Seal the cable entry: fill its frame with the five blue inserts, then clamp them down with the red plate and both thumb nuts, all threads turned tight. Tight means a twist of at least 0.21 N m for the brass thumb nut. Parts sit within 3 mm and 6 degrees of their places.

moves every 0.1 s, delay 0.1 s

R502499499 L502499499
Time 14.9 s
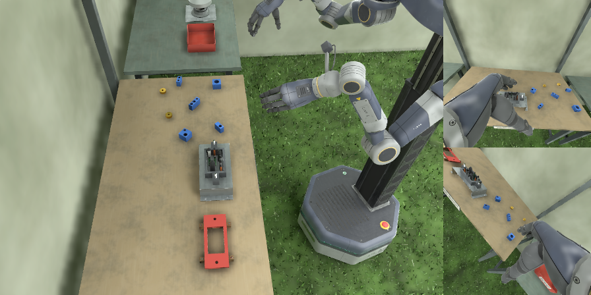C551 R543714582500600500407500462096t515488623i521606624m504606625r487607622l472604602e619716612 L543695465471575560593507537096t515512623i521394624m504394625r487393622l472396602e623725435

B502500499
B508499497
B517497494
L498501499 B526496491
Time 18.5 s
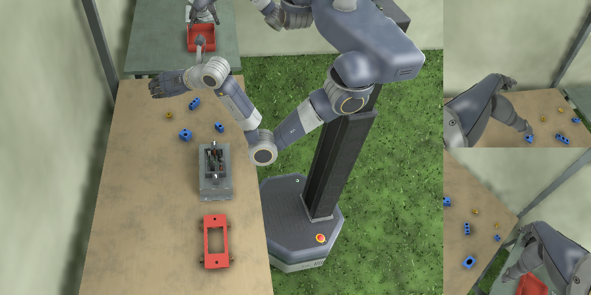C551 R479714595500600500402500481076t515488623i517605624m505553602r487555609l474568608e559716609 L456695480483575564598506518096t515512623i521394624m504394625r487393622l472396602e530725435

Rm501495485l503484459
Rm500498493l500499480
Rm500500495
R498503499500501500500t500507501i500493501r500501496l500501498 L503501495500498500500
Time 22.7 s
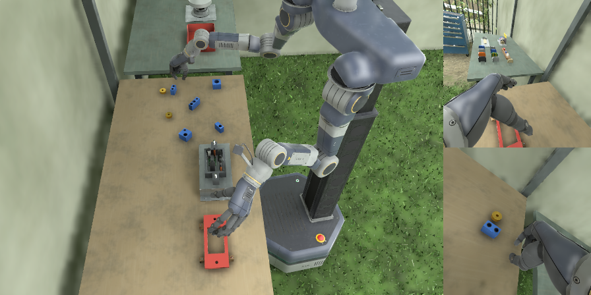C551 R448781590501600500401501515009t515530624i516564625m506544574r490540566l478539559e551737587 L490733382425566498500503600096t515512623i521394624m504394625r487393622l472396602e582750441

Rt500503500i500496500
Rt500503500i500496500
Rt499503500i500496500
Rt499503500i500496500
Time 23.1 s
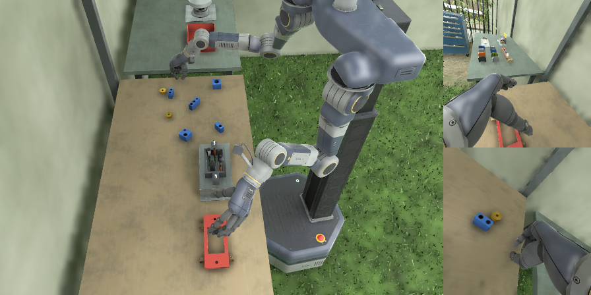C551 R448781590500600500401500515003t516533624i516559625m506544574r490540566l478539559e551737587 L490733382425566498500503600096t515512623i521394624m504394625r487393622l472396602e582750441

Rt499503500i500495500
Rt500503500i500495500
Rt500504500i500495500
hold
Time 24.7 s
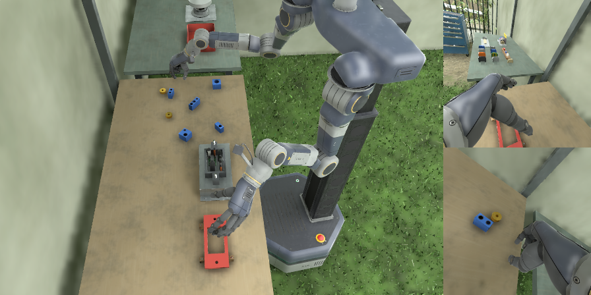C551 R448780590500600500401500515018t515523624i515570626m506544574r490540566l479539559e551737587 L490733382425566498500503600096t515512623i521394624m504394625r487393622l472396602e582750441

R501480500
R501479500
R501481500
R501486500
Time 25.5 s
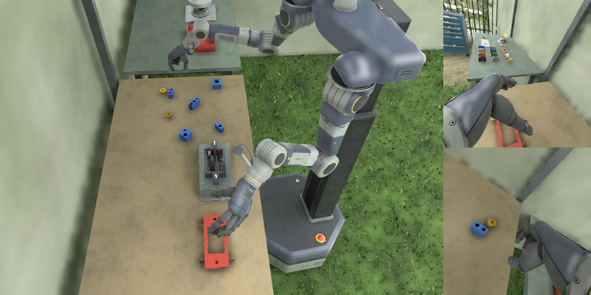C551 R448769590500600500401500515020t515522624i515571626m506544574r490540566l479539560e550734591 L490733382425566498500503600096t515512623i521394624m504394625r487393622l472396602e582750441

R493493477
R487492462501501500500
R484494452501502500500e475496493
R487501462
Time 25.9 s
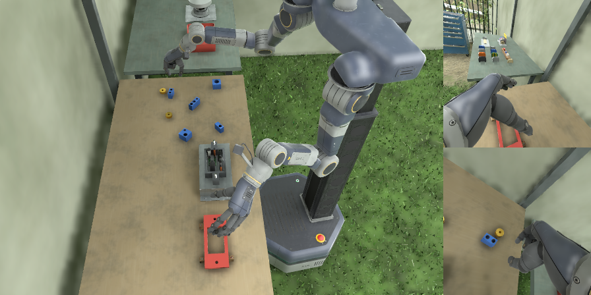C551 R443767577500600500401500516020t515522624i515571626m506544574r490540566l479539560e545734589 L491733382425566498500503600096t515512623i521394624m504394625r487393622l472396602e582750441

R493508480500501501500
R499507492 L502499500
hold
R501499500
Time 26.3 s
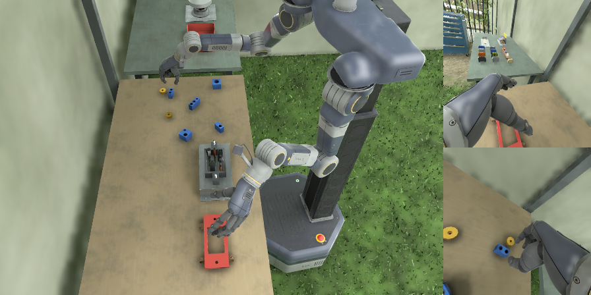C551 R440769569500600501401500517020t515522624i515571626m506544575r490540566l479539560e540734586 L490733382425566498500503600096t515512623i521394624m504394625r487393622l472396602e582750441

hold
hold
hold
R501508500t500505500i500495500
R501517500
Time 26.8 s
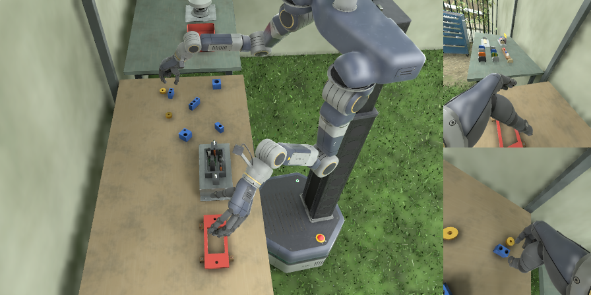C551 R440769569500600500401500517020t515522624i515571626m506544575r490540566l479539560e540734586 L490733382425566498500503600096t515512623i521394624m504394625r487393622l472396602e582750441

R502521500500500499500t500505500i500494500
R501520500t500504500i500494500
R501515500t500504500i500494500
R501510500t500504500i501494500
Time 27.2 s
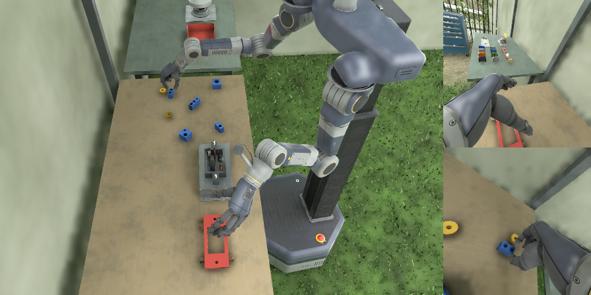C551 R440778569501600500401501517011t515528624i515565626m506543574r490540566l479539560e541736584 L491733382425566498500503600096t515512623i521394624m504394625r487393622l472396602e582750441

R501504500t500504500i501494500
Rt500502499i500496499
Rt501509497i501490496m500500498r500500498l500500498
Rt501515495i502485494m500500497r500500497
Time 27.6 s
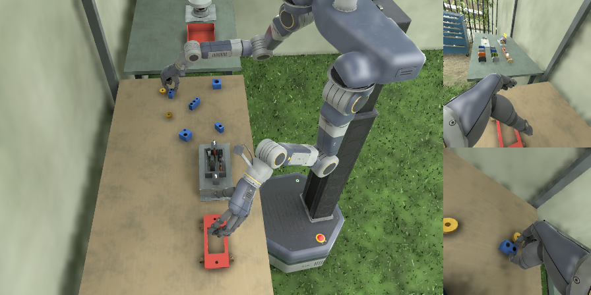C551 R440780569501600500401500517007t515530625i516561626m506543574r490540566l479539560e541736583 L491733382425566498500503600096t515512623i521394624m504394625r487393622l472396602e582750441

Rt502518495i503484494m500500497l501500497
Rm500500497r500500497
Rm500500497r500500497l501501498
Rm500500497l501501498
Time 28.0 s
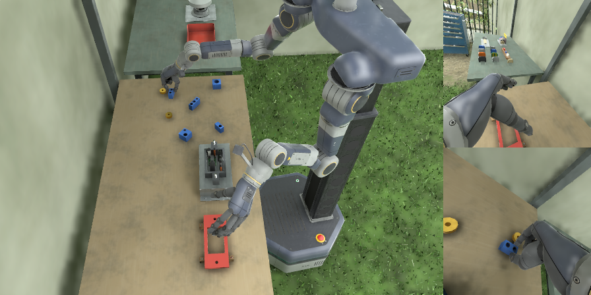C551 R440781569501600500401501517005t515531624i516559625m506544571r490540563l479539557e542736583 L490733382425566498500503600096t515512623i521394624m504394625r487393622l472396602e582750441

R501497500m500500497r500500497l500500498
R502488499m500500497l500500498
R502476497500499500500e496493508
R505460490500495500500m500500497r500501497l500501498e493490511
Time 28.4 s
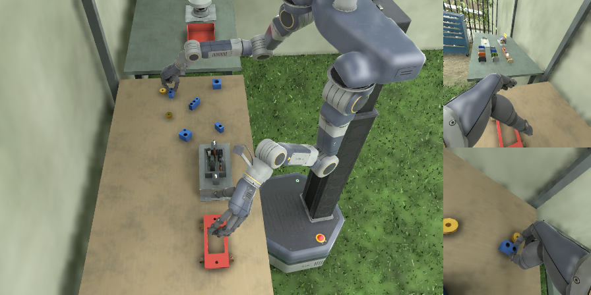C551 R440779569501600500401501517005t515531624i516560625m506544567r490540560l479540554e541736584 L490733382425566498500503600096t515512623i521394624m504394625r487393622l472396602e582750441

R510450480500491500500e491489511
R515453465500485500500e491490508
R520461453500479500500m500501498r500501499l500501499e490492505
R523470446499475500500e490494502
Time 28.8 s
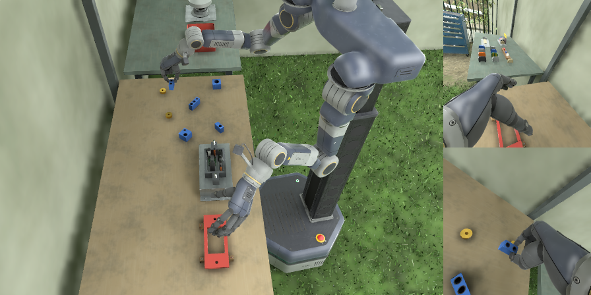C551 R443760560500600501400500503005t515531624i516560625m506544565r490541557l478541552e539732588 L491733382425566498500503600096t515512623i521394624m504394625r487393622l472396602e582750441

R525479442499474499500e489495499
R525486440500473499500m500500499r500501499e487495496
R526490439500472500500e485495494
R526494439499472500500e483496491
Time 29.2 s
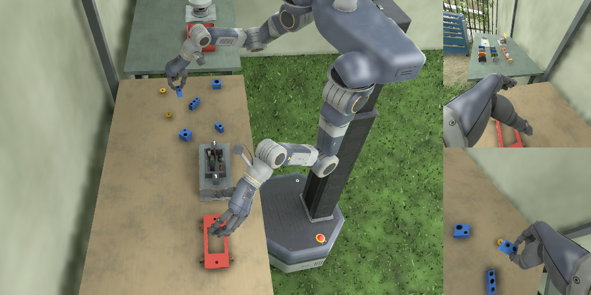C551 R453750535500600501407501464006t515531624i516560625m506545563r490542556l478542551e534729588 L491733382425566498500503600096t515512623i521394624m504394625r487393622l472396602e582750441

R526497439499473500500e480495488
R526498439499473500500e477494486
R526499439499472500500e475493482
R526500440499472500500e473491477
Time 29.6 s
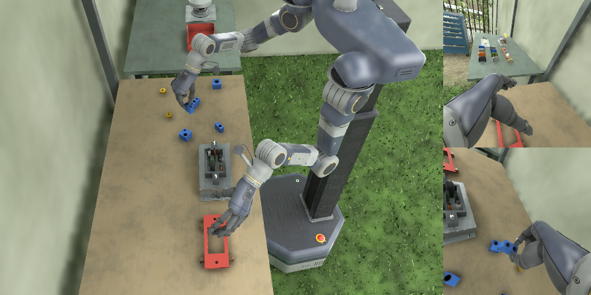C551 R464748507500600501430500429006t515531624i516560625m506545563r490542556l478542551e525727583 L491733382425566498500503600096t515512623i521394624m504394625r487393622l472396602e582750441

R526500440499473500500e473490473
R526500440499473500500e472489468
R526501440499473500500e473487463
R524502444499475500500
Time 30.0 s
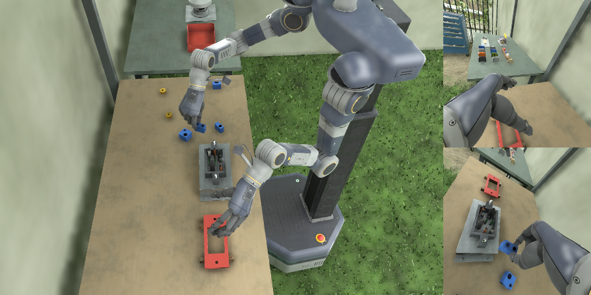C551 R475748480500600500466500406006t515531624i516560625m506545563r490542556l478542551e512722571 L491733382425566498500503600096t515512623i521394624m504394625r487393622l472396602e582750441

R521502451499478501500
R515503464499484501500
R510504478499490500500
R505503491499495500500
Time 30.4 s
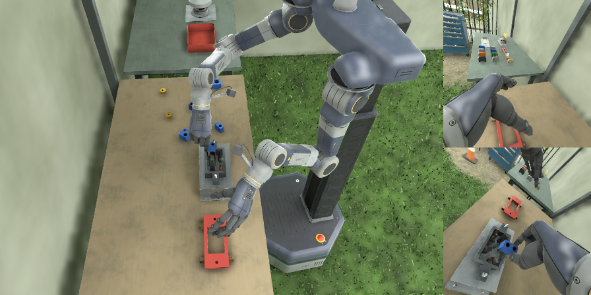C551 R484750458500600500499500400006t515531624i516560625m506545563r490542556l478542551e504718555 L491733381425566498500503600096t515512623i521394624m504394625r487393622l472396602e582750441

hold
Rt503516494r499501500
hold
hold
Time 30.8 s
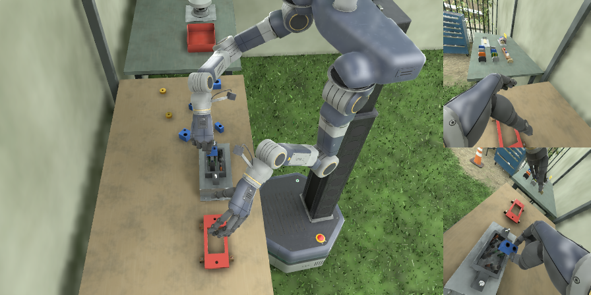C551 R485751455500600499504499400006t516531624i516560625m506545563r490542556l478542551e504718553 L491733382425566498500503600096t515512623i521394624m504394625r487393622l472396602e582750441

hold
hold
R501500502
hold
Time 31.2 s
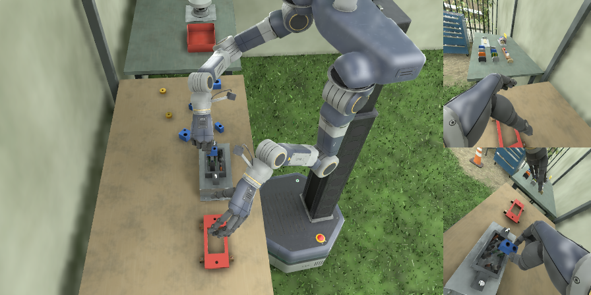C551 R485751455500600499503499400006t516531624i516560625m506545563r490543556l478542551e504718553 L491733382425566498500503600096t515512623i521394624m504394625r487393622l472396602e582750441

hold
hold
R501503501499498500500
R501507501498496501500
R501511501
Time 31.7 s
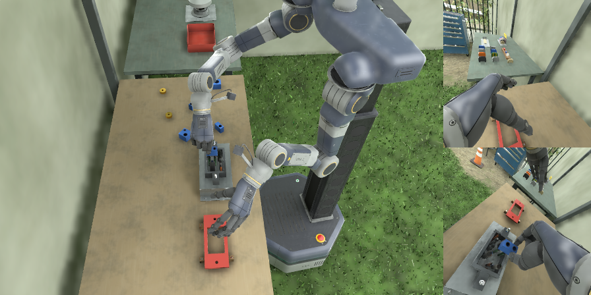C551 R485751456500600499505499400006t516531624i516560625m506545563r490543556l478542551e504718554 L491733382425566498500503600096t515512623i521394624m504394625r487393622l472396602e582750441

R501514501
R501514501
R501514501e502503501
R501512501
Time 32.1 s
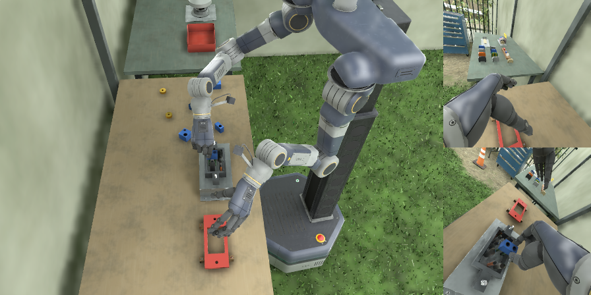C551 R485757456499600498507498400006t516531624i516560625m506545563r490543556l478542551e507721554 L491733382425566498500503600096t515512623i521394624m504394625r487393622l472396602e582750441

R501510501
R501505501
R501501501
hold
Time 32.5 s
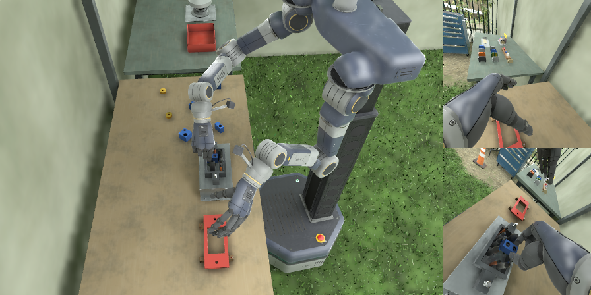C551 R485762456499600497507498400006t516531624i516560625m506545563r490543556l478542551e507722555 L491733382425566498500503600096t515512623i521394624m504394625r487393622l472396602e582750441

hold
Rt501508498i501492497
Rt500501500i500499500
Rt500498500i500501500
Rt500497500i500502500
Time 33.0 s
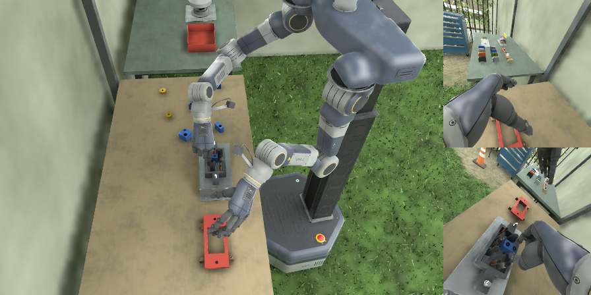C551 R485762456499600497507498400008t516530624i516561626m506545563r490543556l478542551e508722555 L491733382425566498500503600096t515512623i521394624m504394625r487393622l472396602e582750441

R501498501t500497500i500503500
R501497501
R501497500t500501500i500502500
hold
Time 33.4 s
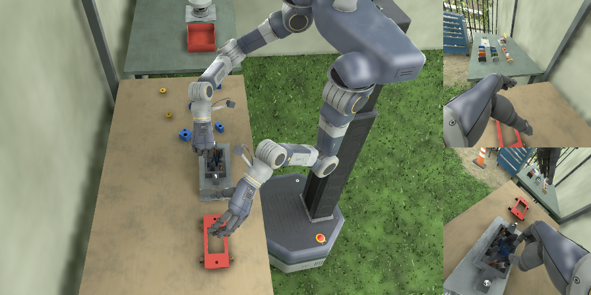C551 R485761456499600497507498400012t516527624i516564626m506545563r490543556l478542551e507722555 L491733382425566498500503600096t515512623i521394624m504394625r487393622l472396602e582750441

hold
hold
R501489501t499495500i499509500m500499504r500499502l500499501
R500479505500499500500t499494501i499510500m500498507r500500504l501498505
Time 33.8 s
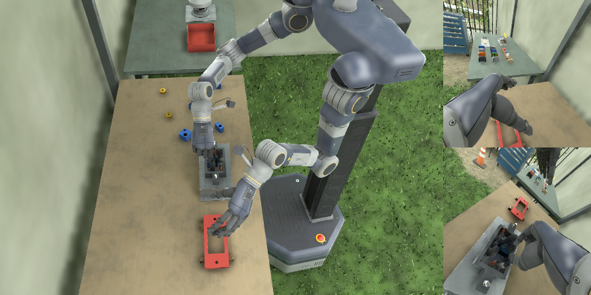C551 R485761456499600498507498400011t516529624i516564625m506545563r490543556l478542551e507722554 L491733382425566498500503600096t515512623i521394624m504394625r487393622l472396602e582750441

R495478525501493500500i499507500m500499509r500499504l500499503 L500499500
R491483547501487500500i500501500r501497504l501498504
R488489560500484500500i500499500m500501504r500498504l501498503e505495534 L501499502
R487494564500482500500t500499500m500500502r500499505l501499503e506494534
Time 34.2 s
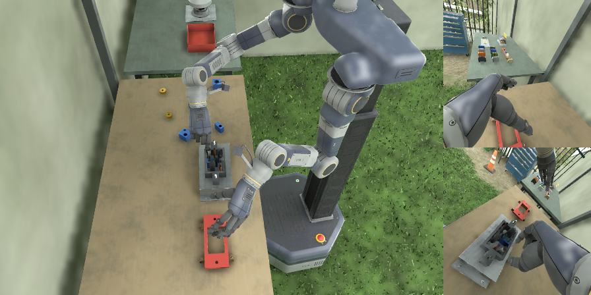C551 R482752469499600498520498402020t515523625i515572625m506543572r490540561l478539556e507720561 L490733381425566498500503600096t515512623i521394624m504394625r487393622l472396602e582750441

R486497565501482500500m500500502e506494530
R486499564501482499500l500500501e505493526
R487500564501482499500r500500501l500500501e504491523
R487500564502482500500l500500501e503489521
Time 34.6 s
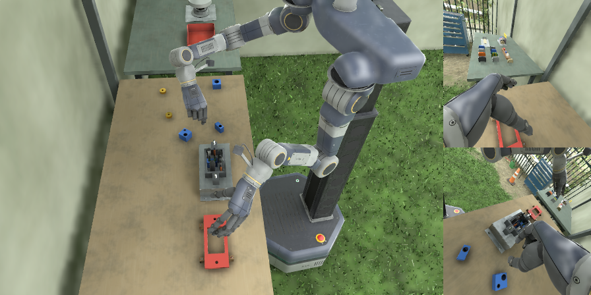C551 R476751498499600498545499411020t515522625i515572625m506543574r490540565l478539558e510718575 L490733382425566498500503600096t515512623i521394624m504394625r487393622l472396602e582750441

R487503565502482500500e502488518
R486506565501481500500e501487515
R487511563501482500500e500487513
R488517560501483499500e497483512
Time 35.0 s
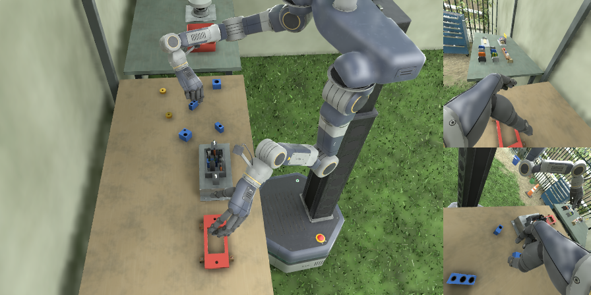C551 R470753526499600499568500427020t515522625i515572625m506543574r490540566l478539559e512713583 L490733382425566498500503600096t515512623i521394624m504394625r487393622l472396602e582750441

R490527550501485499500e496485508
R492532538501489500500e496493501
R496529521501494500500e498501496
R500521508e499504495
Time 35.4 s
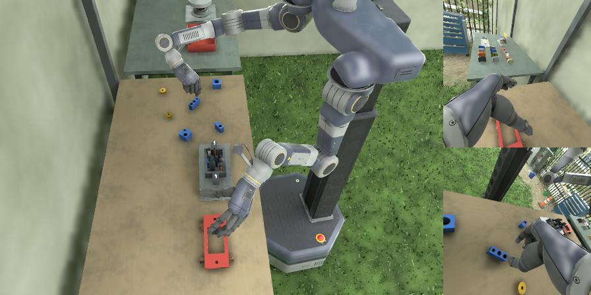C551 R466765546500600499581499441020t515522625i515572625m506543574r490540566l478539559e511708587 L490733382425566498500503600096t515512623i521394624m504394625r487393622l472396602e582750441

R502511501
R501503500501500501500
hold
hold
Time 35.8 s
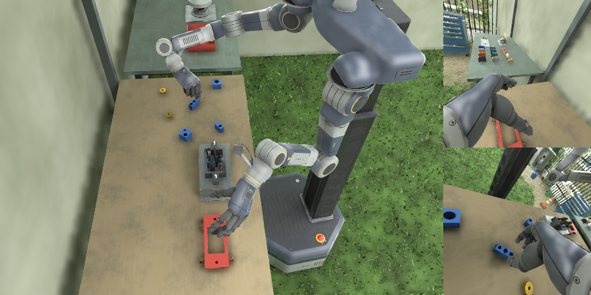C551 R466770547500600500581500442020t515522625i515572625m506543574r490540566l478539559e511709586 L490733382425566498500503600096t515512623i521394624m504394625r487393622l472396602e582750441

hold
hold
R502499499
R502498498
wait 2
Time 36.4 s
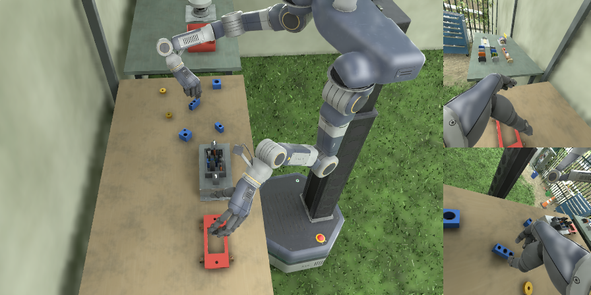C551 R466769547500600500581500442020t515522625i515572625m506543574r490540566l478539559e511709586 L490733382425566498500503600096t515512623i521394624m504394625r487393622l472396602e582750441

hold
R501509500t500506500i500495500
R501518501500499500500
R501521500t500506500i500495500
R501520500t500506500i500495500
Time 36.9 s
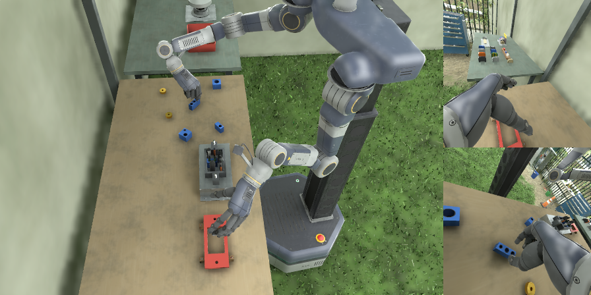C551 R466773547500600500582500442015t515526625i515568626m507543574r490540566l478539559e511711585 L490733382425566498500503600096t515512623i521394624m504394625r487393622l472396602e582750441

R501515500i500495500
R501509500t499505500i500494500
Rt499506500i500494500
R501501500t500504499i500496499
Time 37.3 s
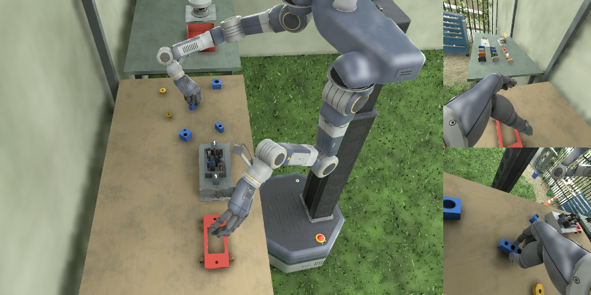C551 R466780547500600500582500442007t515531625i515563626m507543574r490540566l478539559e511713582 L490733382425566498500503600096t515512623i521394624m504394625r487393622l472396602e582750441

R501500500t501510496i501490496m500500498r500500498l501501499
Rt502516494i503484494m500500497r500500497l501501497
Rt502518494i503483494m500500497
Rt502518494m500500497r500500497l501500497
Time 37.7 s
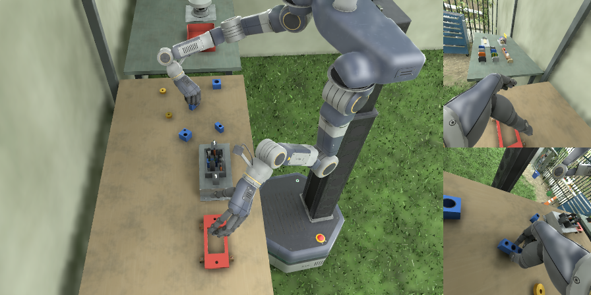C551 R466781547500600500582500442005t515533624i515562625m507544573r490540564l479539558e511713582 L490733382425566498500503600096t515512623i521394624m504394625r487393622l472396602e582750441

Rm500500497r500500497
Rm500500497l500500498
R501497500m500500497r500500497l500500498
R501489499
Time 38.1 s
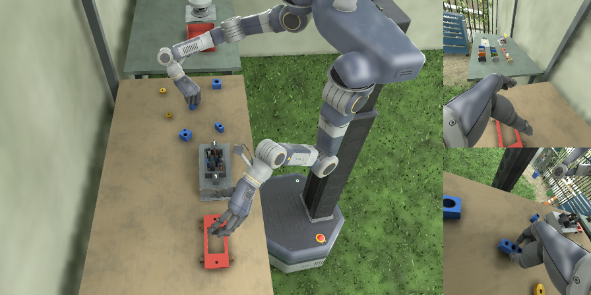C551 R466781547500600500582500442004t515533624i516562625m507544569r490540561l479539555e511713582 L490733382425566498500503600096t515512623i521394624m504394625r487393622l472396602e582750441

R501478498500501500500m500500497r500501497l500501498
R504463493500506500500e502490513
R507451485500512500500m500500497l500501498e506490517
R511451471500522500500e511499515
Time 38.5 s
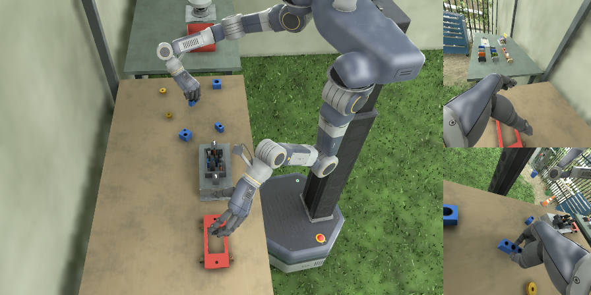C551 R466771545500600500579500439004t515533624i516562625m507544566r490541558l478540552e512711586 L490733382425566498500503600096t515512623i521394624m504394625r487393622l472396602e582750441

R515458459500531500500t503517494m500501498r500501499l500501499e516509512
R518469450500538500500e519516508
R519478446500543500500e520520504
R520485443499545500500r499501499e519521499
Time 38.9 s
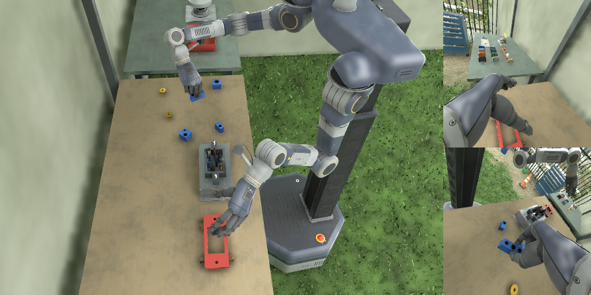C551 R471753529499600501546501411005t516533624i516562625m507545563r490542557l478541551e518713591 L490733382425566498500503600096t515512623i521394624m504394625r487393622l472396602e582750441

R521491443499544500500e516526489
R520495445499543500500e511530478
R519498446499541501500e504526472
R518499447499540501500
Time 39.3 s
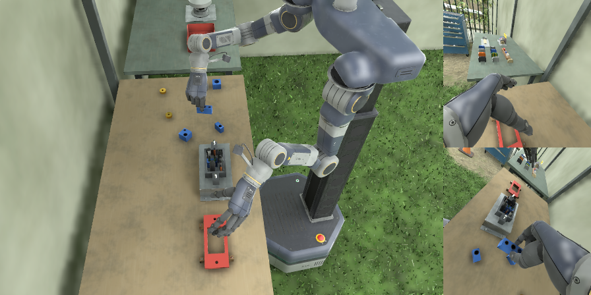C551 R479749504500600501481501402005t516533624i516562625m507545563r490542556l478542551e525724587 L490733382425566498500503600096t515512623i521394624m504394625r487393622l472396602e582750441

R519499448499541501500
R519500449500540500500
R518501451500539500500
R517502452500538501500e477495434
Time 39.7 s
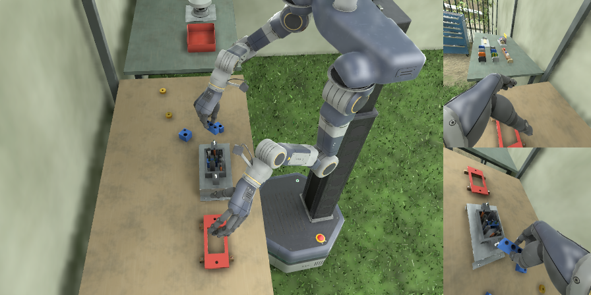C551 R487748481500600501428501430005t516533624i516562625m507545563r490542556l478542551e520731568 L490733382425566498500503600096t515512623i521394624m504394625r487393622l472396602e582750441

R517503453500537501500e480487430
R516503454499537501500e490486426
R514503463499529501500
R511503476499518501500
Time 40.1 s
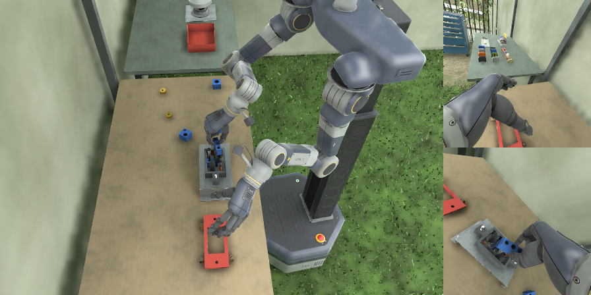C551 R493749460500600501402500481005t516533624i516562625m507545563r490542556l478542551e512727537 L490733382425566498500503600096t515512623i521394624m504394625r487393622l472396602e582750441

R506502490499509500500
R502501498
R500500501500500500500
hold
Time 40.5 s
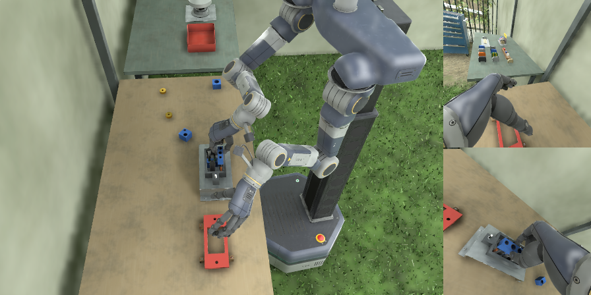C551 R496751453499600500400499499005t516533624i516562625m507545563r490542556l478542551e513725527 L491733381425566498500503600096t515512623i521394624m504394625r487393622l472396602e582750441

hold
R502503501500498501500
R502506502499496502500
R501510503499496501500
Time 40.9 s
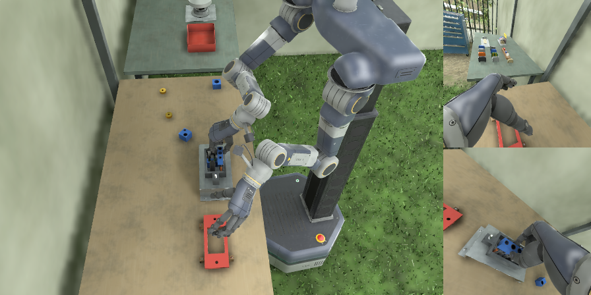C551 R496751453499600500400499497005t516533624i516562625m507545563r490542556l478542551e513726527 L490733381425566498500503600096t515512623i521394624m504394625r487393622l472396602e582750441

R501512502
R501514501
R501514501
R501514501t501516495r500501500
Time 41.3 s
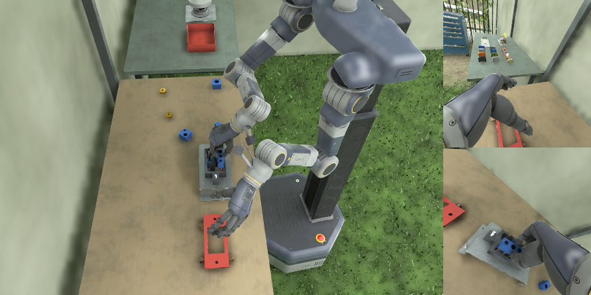C551 R496757453498600500400498494005t516533624i516562625m507545563r490542556l478542551e515728530 L490733382425566498500503600096t515512623i521394624m504394625r487393622l472396602e582750441

R501513501
R501512501
R501510501e500501503
R501506501
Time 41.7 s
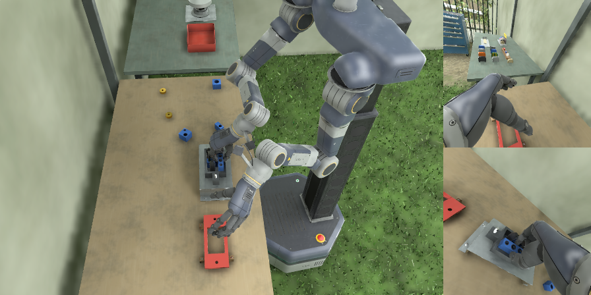C551 R496763453498600500400498494005t515533624i516562625m507545563r490543556l478542551e517730531 L490733382425566498500503600096t515512623i521394624m504394625r487393622l472396602e582750441

hold
hold
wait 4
R501500502
hold
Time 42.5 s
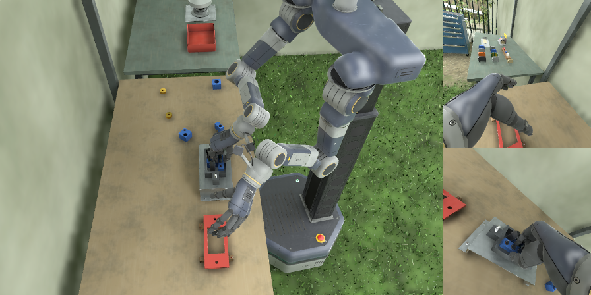C551 R496764453498600500400498494005t516533624i516562625m507545563r490543556l478542551e516730532 L490733381425566498500503600096t515512623i521394624m504394625r487393622l472396602e582750441

hold
Rt501514495i502485495
Rt500506498i501494498
Rt500499500i500501500
R501499501t500498500i500502500
R501498501t500497500i500503500
